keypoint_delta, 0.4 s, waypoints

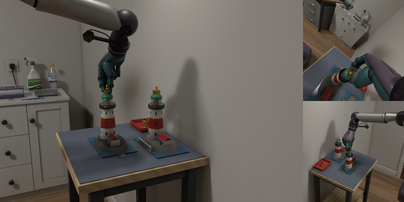R -147 156 892, 0 100 -1, -50 1 86, 18, tips 14 30 124, 24 63 125, 7 62 125, -9 40 60, -21 40 54. Base. Camera 346, 0 22 98, 100 -1 0

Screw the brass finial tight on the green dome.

R500499498470501516532500490t502511497i499495498m500496498r500501498l500501498 B500501500
